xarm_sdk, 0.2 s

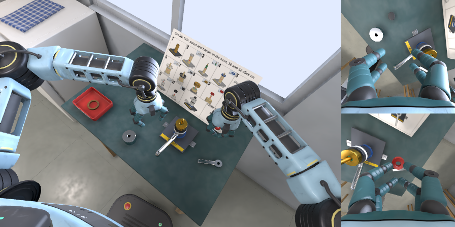R 519 -162 167, 0 0 -100, 19 -98 0, 19, tips 18 -17 131, 19 18 131, -19 7 128, -19 -7 128. L 444 76 195, 0 -1 -100, 75 -66 1, 52, tips 19 34 131, 19 -34 131, -19 -34 131, -19 34 131. Base. Camera 193 -96 757, 46 17 -87, 43 -90 5
right.set_servo_cartesian([518.6, -162.3, 167.0, -180.0, -0.2, 11.2])
right.set_gripper_position(147)
right.move_thumb(18.5, -17.4, 130.6)
right.move_index(18.6, 18.1, 131.1)
right.move_middle(-18.6, 7.3, 127.6)
right.move_ring(-18.6, -7.0, 127.5)
left.set_servo_cartesian([443.8, 76.1, 194.5, 179.6, 0.1, 48.5])
left.set_gripper_position(396)
left.move_thumb(18.9, 34.2, 130.5)
left.move_index(18.6, -34.1, 131.3)
left.move_middle(-18.6, -33.9, 130.5)
left.move_ring(-18.6, 34.4, 131.4)
base.move(0.0, 0.0, 0.0)

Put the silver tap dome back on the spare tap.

right.set_servo_cartesian([510.5, -116.0, 185.0, -180.0, 0.2, 3.5])
right.set_gripper_position(36)
right.move_thumb(18.4, -13.2, 129.5)
right.move_index(18.6, 10.5, 128.6)
right.move_middle(-18.6, 10.5, 128.9)
right.move_ring(-18.6, -10.3, 128.8)
left.set_servo_cartesian([422.2, 110.4, 184.4, 180.4, 0.1, 83.7])
left.set_gripper_position(397)
left.move_thumb(18.9, 34.7, 130.5)
left.move_index(18.6, -34.1, 130.9)
left.move_middle(-18.6, -34.0, 130.6)
base.move(-0.2, -0.1, 0.0)
